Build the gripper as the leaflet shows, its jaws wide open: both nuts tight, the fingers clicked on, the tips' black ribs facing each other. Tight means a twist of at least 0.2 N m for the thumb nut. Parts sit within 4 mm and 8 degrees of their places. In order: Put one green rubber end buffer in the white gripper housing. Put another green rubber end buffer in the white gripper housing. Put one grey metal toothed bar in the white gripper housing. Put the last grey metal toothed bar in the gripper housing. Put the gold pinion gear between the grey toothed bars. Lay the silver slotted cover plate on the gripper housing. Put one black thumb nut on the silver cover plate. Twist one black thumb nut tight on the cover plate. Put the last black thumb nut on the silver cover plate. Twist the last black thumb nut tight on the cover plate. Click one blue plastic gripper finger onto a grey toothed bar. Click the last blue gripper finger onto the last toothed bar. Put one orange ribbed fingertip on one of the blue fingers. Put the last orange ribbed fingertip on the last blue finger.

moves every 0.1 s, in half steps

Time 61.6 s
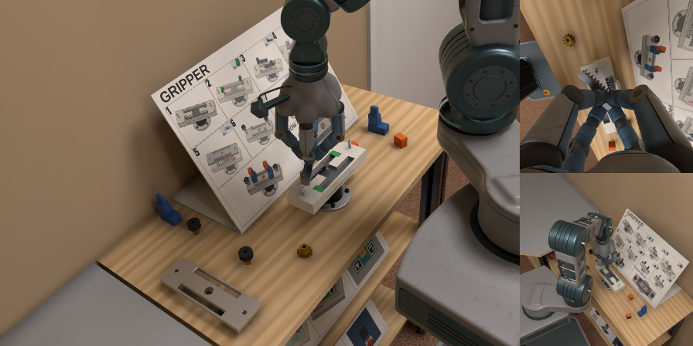C540 R502649435492600505526497597009t500488658i512500657m500515658r488500657e563543421

R605536558506578524500e608500506
R584538549503564519500e573500498
R555532533501546513500
R524524519498524506500
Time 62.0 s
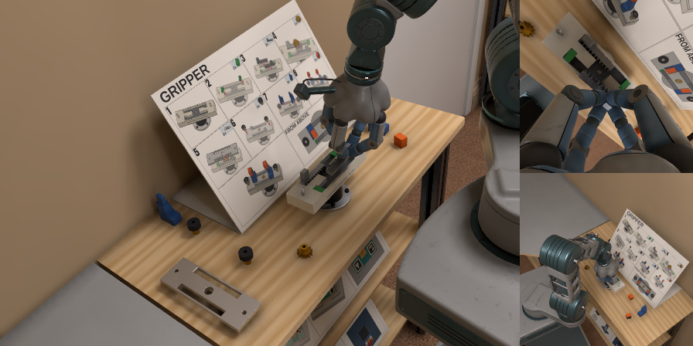C540 R517656444484598513563501578009t500488658i512500657m500515658r488500657e579543422

R508512508
R501504502500502500500
hold
hold
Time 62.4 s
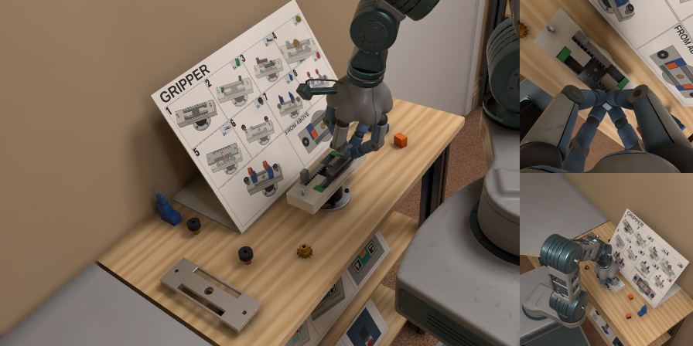C540 R518657445483598513564501576009t500488658i512500657m500515658r488500657e578543422

hold
R501504498503496505500
R502510499506494510500
R504510499
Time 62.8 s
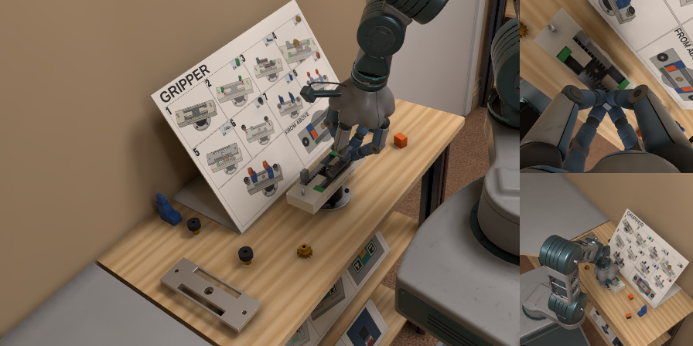C540 R518659445479597515562502578009t500488658i512500657m500515658r488500657e579543421

R502506501
R498502499499500502500
hold
R505498497
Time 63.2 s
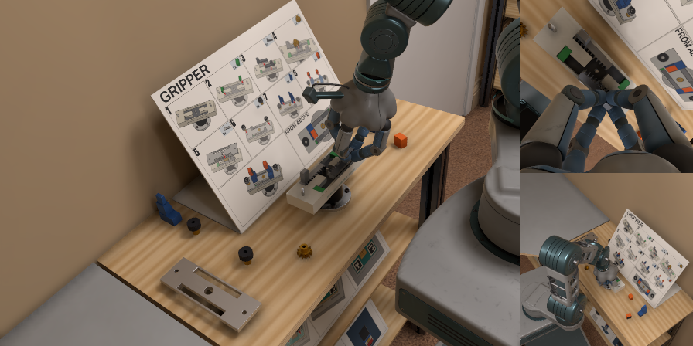C540 R518659445478596514562502578009t500488658i512500657m500515658r488500657e579544421

R505500497499500498500e506506493
R500500500494500490500t500510495i485501491m500483491r514501492e492508498
R497500503486500484500
R490502508481500478500
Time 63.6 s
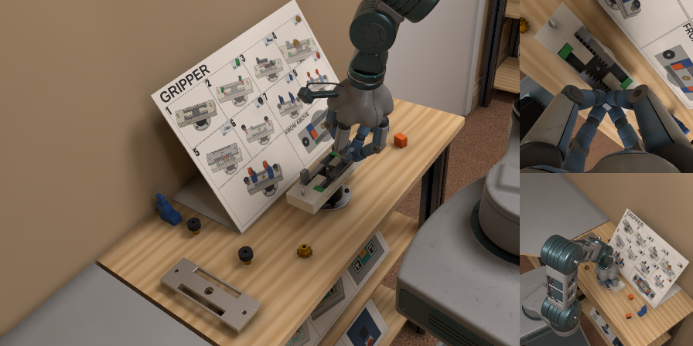C540 R518659445486599508563502578009t500488658i512500657m500515658r488500657e577545422

R490506508483500479500
R497504503489500487500
hold
hold
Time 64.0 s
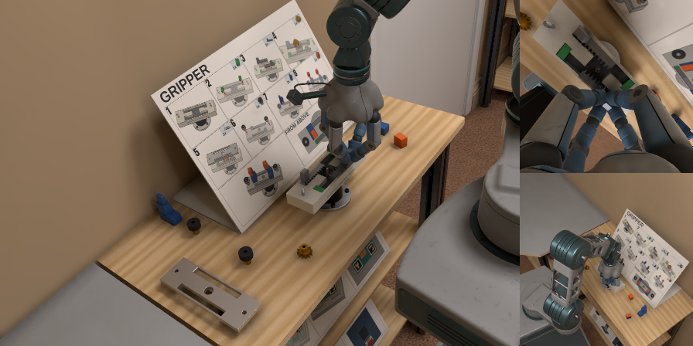C540 R518660445494600501563502578009t500488658i512500657m500515658r488500657e571546425

R500498500
hold
R498502499
R498506501
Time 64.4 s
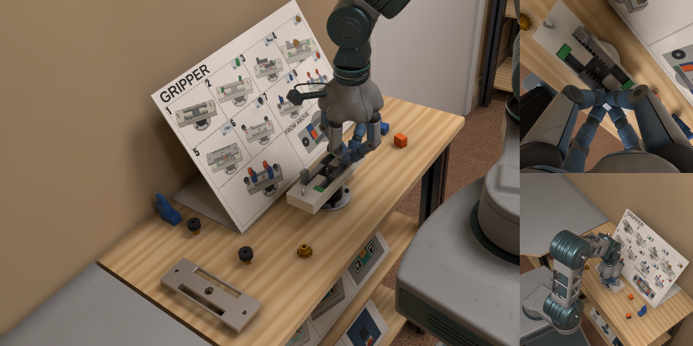C540 R517660445494600501563502578009t500488658i512500657m500515658r488500657e571546425

R498506501
R499504502
R501502502
R503502505
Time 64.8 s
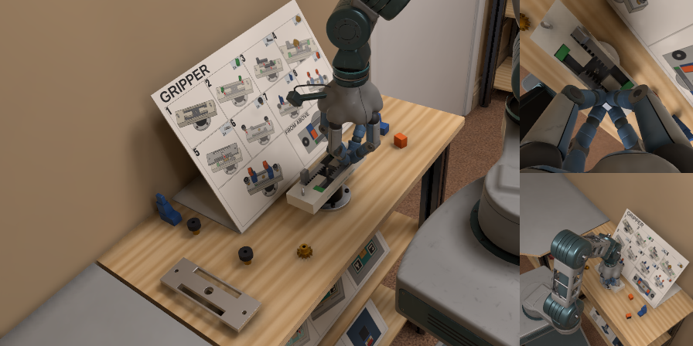C540 R517661446494600501563502578008t500488658i512500657m500515658r488500657e570546426

hold
hold
hold
R502502501t500505498i492501496m500491496r507501496
Rt500500499i501500500m500500501r501500500
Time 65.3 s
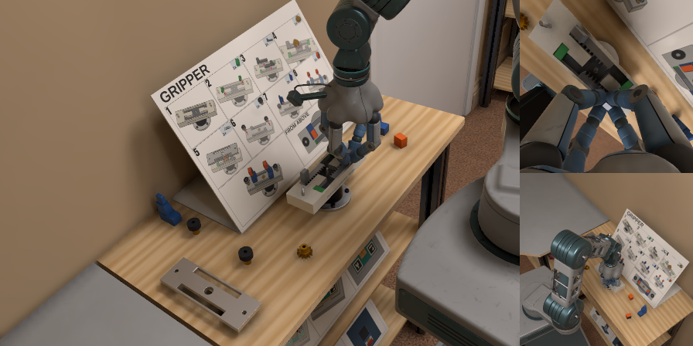C540 R517661446494600501563503578009t500487658i512500657m500515658r488500657e570546426

Rt500498500i502500500m500502500r498500500
Rt500496500i504500500m500504500r496500500
Rt500492500i507500500m500507499r492500500
Rt500492499i507500500r492500500
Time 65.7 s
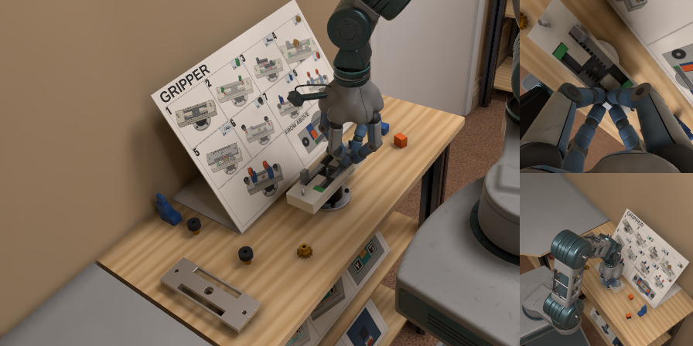C540 R518661446494600501563502578017t500483658i516500657m500519658r484500657e570547426

Rt500496499i505500500m500502499r495500500
Rt500499500i502500500
Rm500499500
hold
hold
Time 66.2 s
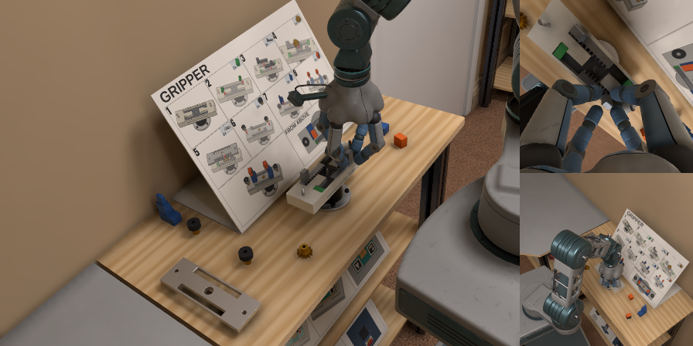C540 R518661446494600501563502578024t500478658i521500657m500521657r479500657e570546426

R500486500
R498472499500498500500
R496468493500492500500
R492472483501484498500
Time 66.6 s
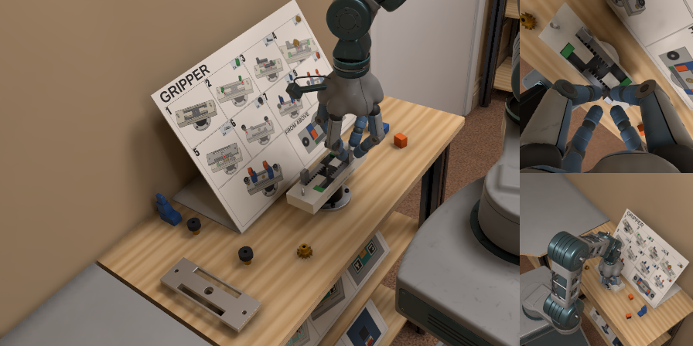C540 R517657445494600501561503579024t500478658i521500657m500521657r479500657e573546425

R486478474501478496500
R483482469501474496500r499500500
R477484461500468494500
R470486449498460493500
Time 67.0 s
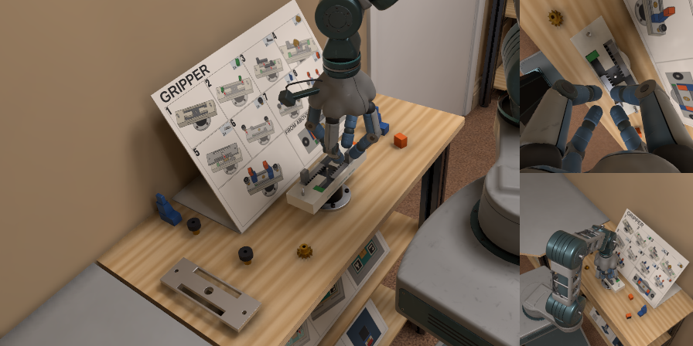C540 R513652438498600501542500591024t500478658i521500657m500521657r479500657e572545423

R455492426500450494500
R447500412499440496500t500499500i501500500m500501500
R441514404499436498500
R440530408500436500500
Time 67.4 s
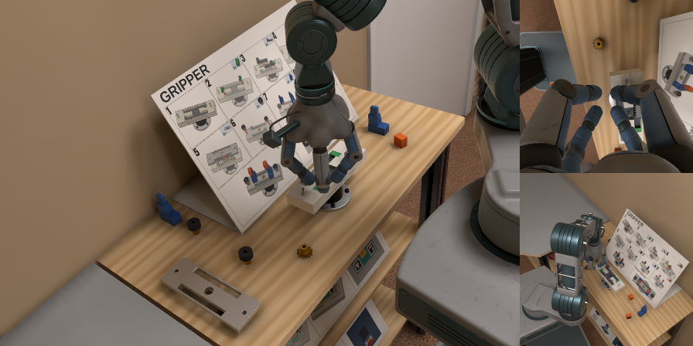C540 R502654419500600500499500600026t500478658i522500657m500522657r478500657e562545422

R443552417500442500500
R452564432500450500500
R466564456500464500500
R481552476499478502500e455524484
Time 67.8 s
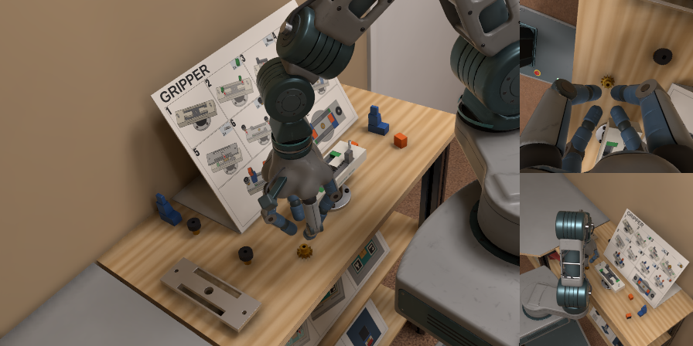C540 R493666407501600501467499594026t500477658i522500657m500522657r478500657e544550417

R492530492e481516493
R499510498498498501500
hold
hold
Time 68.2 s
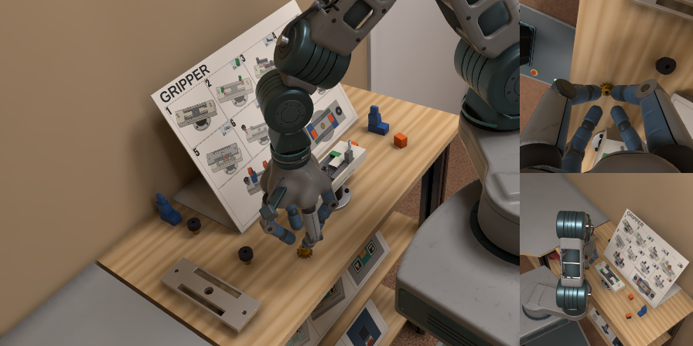C540 R492669406501600500465500594026t500477658i522500657m500522657r478500657e541552416

hold
R499520502
R500540500500502500500
R500544500
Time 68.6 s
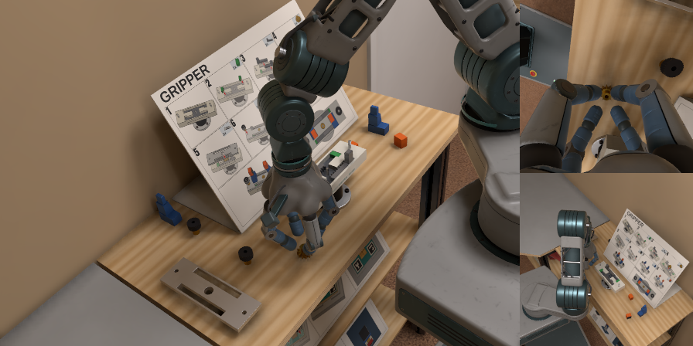C540 R492674406501600500466500594026t500477658i522500657m500522657r478500657e539553415

R500536500499502502500
R502522501
R502508501
hold
Rt500505500i495500500m500495500r504500500
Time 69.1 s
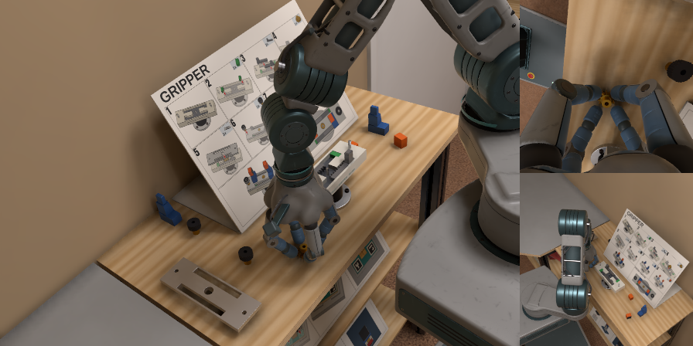C540 R492678406500600500467500594026t500477658i522500657m500522657r478500657e536555415

hold
Rt500505500i495500500m500495500r504500500
Rt500506500i495500500m500495500r504500500
Rt500505500i495500500m500495500r504500500
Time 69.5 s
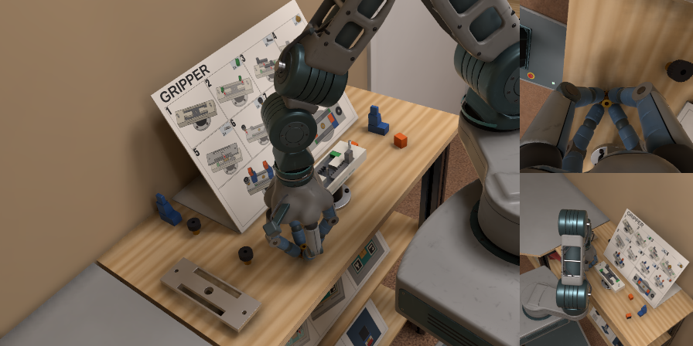C540 R492678406500600500467500594014t500484658i517500658m500517657r483500657e536555415

Rt500506500i495500500m500495500r504500500
Rt500501500i499500500m500499500r504500501
Rt500502499i498500499m500498499r501500500
Rt500506497i492500496m500491496r506500497
Rt500510495i486500493m500486493r511500493
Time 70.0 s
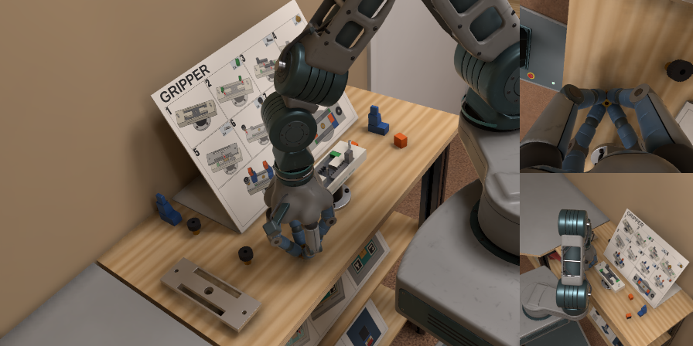C540 R492677406500600500467500594010t500486658i515500658m500515658r485500658e536555415

Rt500511494i483500491m500483491r515500492
Rt500511494r514500492
hold
hold
R506478500
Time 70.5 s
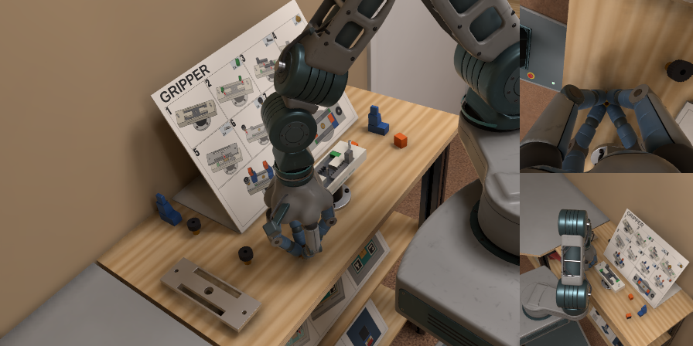C540 R492678406500600500467500594008t500487658i513500658m500514658r486500657e536555415

R518450501500502500500
R539422510500504500500
R555410527500508500500
R556418562500514500500
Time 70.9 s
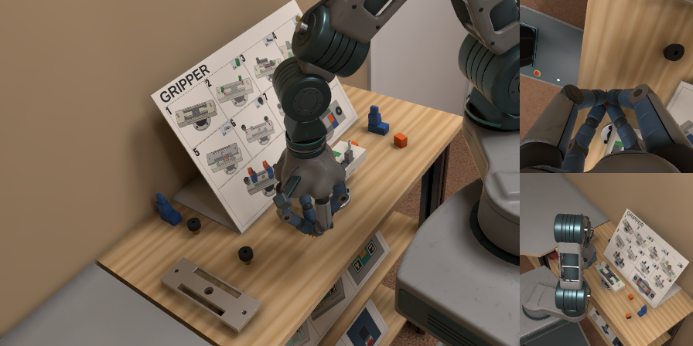C540 R499663409499600500469500595008t500487658i513500658m500514658r486500657e551548418

R550438594501518498500
R531466618499522498500
R517490622499522498500
R506510605499518498500
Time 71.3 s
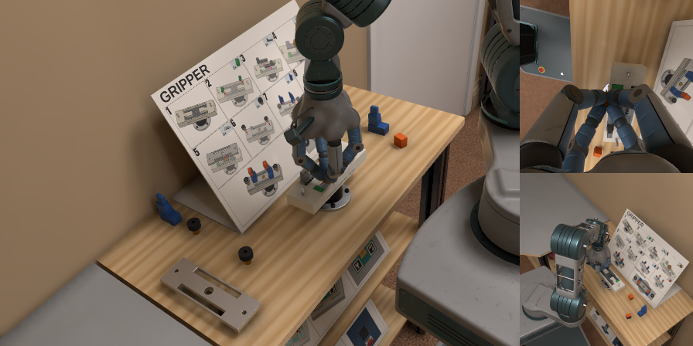C540 R507655431499600499483501599008t500487657i513500658m500514658r486500657e564546423

R499518576501514498500
R498516541
R498510514
hold
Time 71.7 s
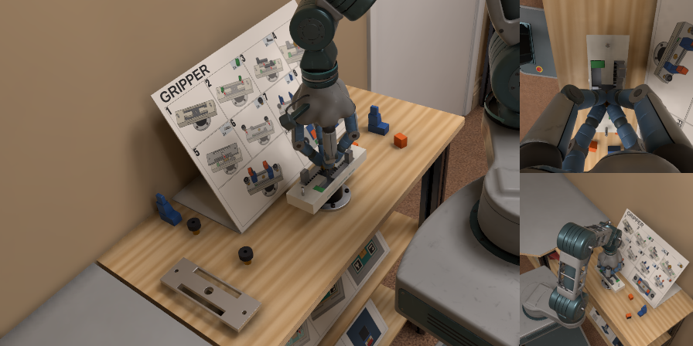C540 R507658441500600499489501599008t500487657i513500658m500514658r486500657e561547427

hold
hold
hold
R500506500499502502500
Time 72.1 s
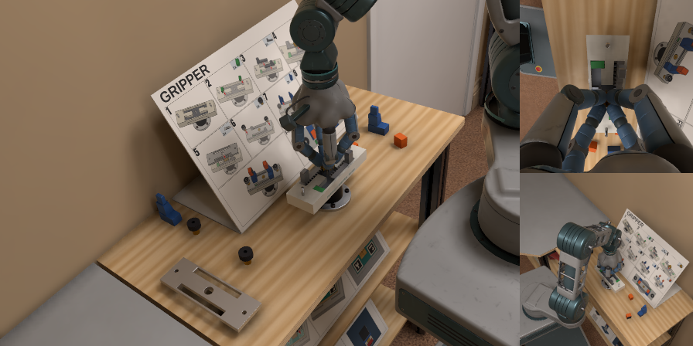C540 R507658441500600499489501599008t500487657i513500658m500514658r486500657e560547427

R500514500
R502518501
R500516500
R500510500
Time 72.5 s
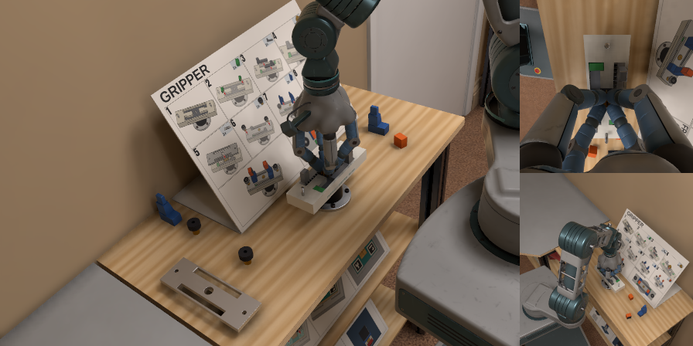C540 R507662441499600499490501600008t500487657i513500658m500514658r486500657e559548427

hold
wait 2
R500502500
R500506500
hold
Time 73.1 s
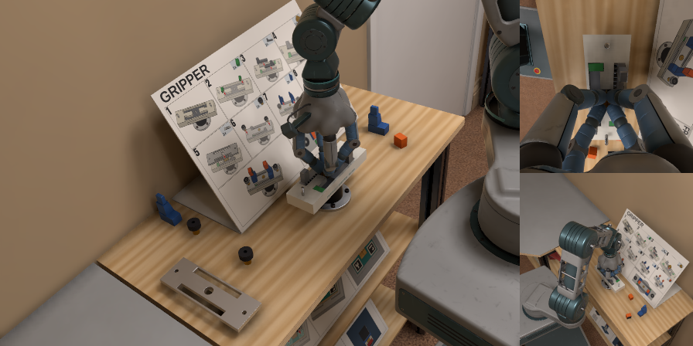C540 R507662441499600499490501600008t500487657i513500658m500514658r486500657e558548428

hold
Rt500507496i488500494m500488494r511500494
Rt500503499i496500498m500496498r504500498
R500502500t500499500i501500500m500501500r499500500
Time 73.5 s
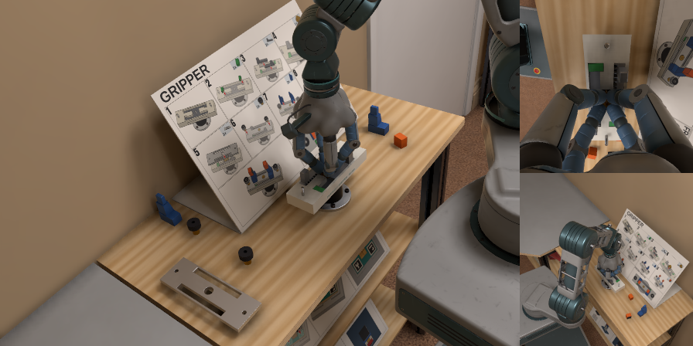C540 R507662441499600499490501600009t500487658i514500658m500514658r486500657e558548427

Rt500497500i503500500m500503500r497500500
Rt500495500i505500500m500505500r495500500
Rt500493500i507500500m500507500r493500500
Rt500493500i507500500m500508500
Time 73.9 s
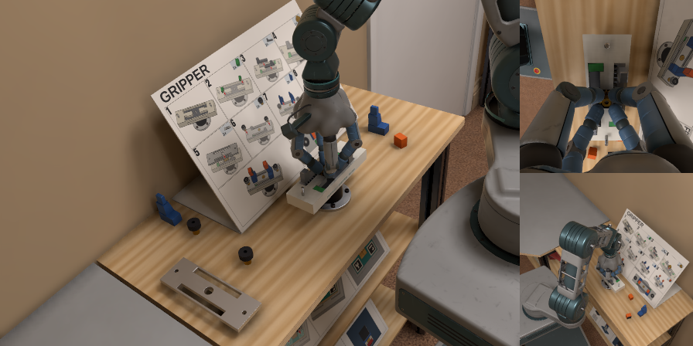C540 R507663441499600499490501600018t500481657i518500657m500518657r481500657e558548428

Rt500494500i506500500
Ri505500500m500506501
Rt500499500i502500500m500502500
Rt500504498i494500498m500495498r504500498
Rt500508497i487500496m500488496r510500496
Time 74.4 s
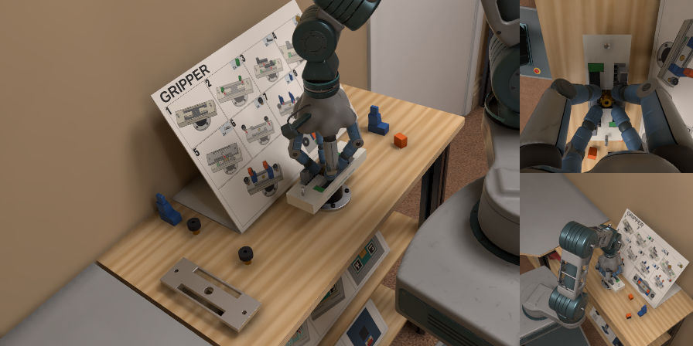C540 R507663441499600499490501600026t500478657i522500657m500523657r479500657e558548428

Rt500511495i484500493m500484493r515500493
Rt500507497i489500495m500489495r510500495
R501490498t500502499i495500497m500495498r505500498
R499472498t500497502i502500501m500503502r498500501
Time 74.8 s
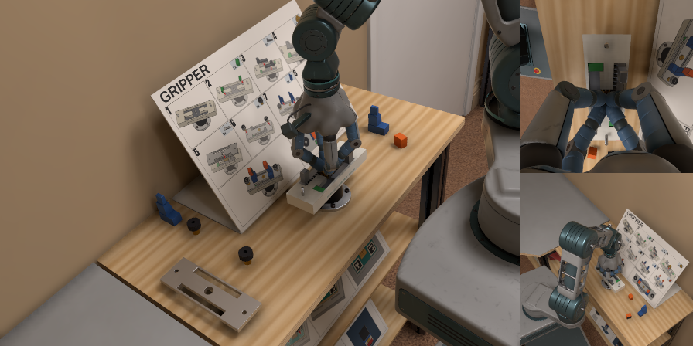C540 R507662441499600499490501600005t500487653i511500653m500511652r489500652e558548427

R491458494502500501500t500487504i515500504m500515505r485500505
R479454486t500485503i517500504m500517504r483500504
R464460472t500484502i518500503m500518503r482500503
R451472458501500498500t500488501i514500501m500514501r486500501
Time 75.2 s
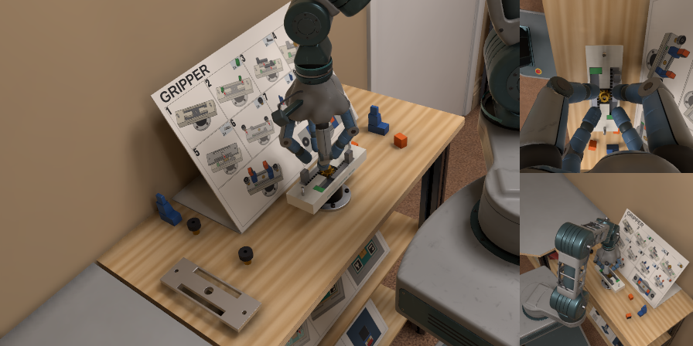C540 R503653438499600500490500600036t500472657i526500657m500527657r473500657e561546425

R440486445t500491501i511500501m500511501r489500501
R429500434t500490500i512500500m500511500r488500500
R420512425t500490500i511500500m500510500r489500500e430518484
R416520418t500490500i511500500m500511500r489500500
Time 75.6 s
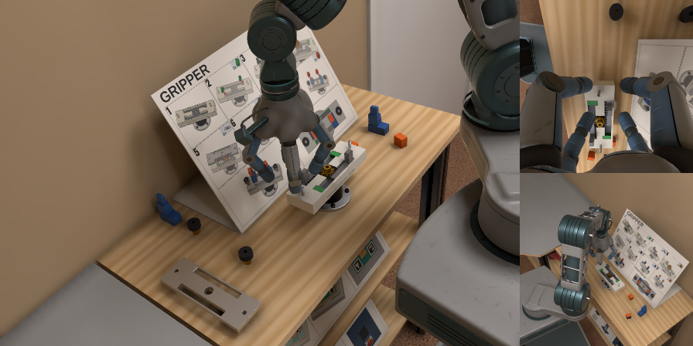C540 R488652425500600500490500600063t500459657i541500657m500540658r459500657e549548423

R419528417t500492500i509500500m500509500r491500500
R419532417t500492500i509500500m500509500r491500500
R419538417t500491500i510500500m500510500r490500500
R420540417t500492500i508500500m500508500r492500500e413540461
